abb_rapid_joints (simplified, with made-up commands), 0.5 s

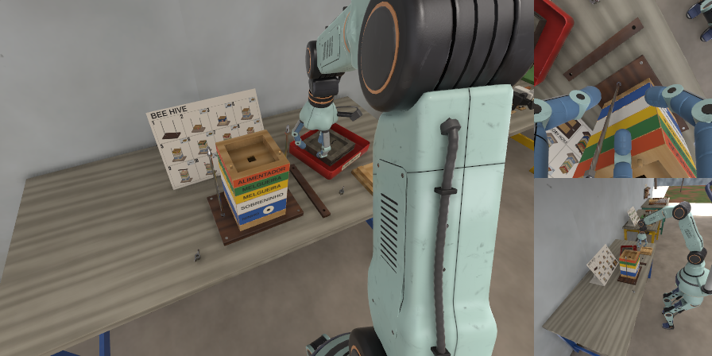R joints 28 18 95 0 55 -134, 441 -251 1045, 4 -9 -100, -28 95 -10, 48, tips 0 -32 147, 28 16 146, -28 16 147. Torso joints 272. Base. Camera 40 167 1521, 57 -37 -74, -54 -84 0
MoveAbsJ [28.1,18.3,95.2,0.3,55.0,-134.4], v10, fine, tool0;
g_MoveTo 48.2;
Set_thumb [0.0,-32.0,146.8];
Set_index [27.6,15.9,146.3];
Set_middle [-28.2,16.0,146.7];
Set_torso [272.3];
Set_base [0.0,0.0,0.0];

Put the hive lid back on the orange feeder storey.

MoveAbsJ [39.6,32.1,87.7,3.8,50.7,-139.7], v300, fine, tool0;
g_MoveTo 48.5;
Set_thumb [0.0,-32.0,146.9];
Set_index [28.3,15.5,146.2];
Set_middle [-28.3,16.7,146.7];
Set_base [0.2,0.0,0.0];
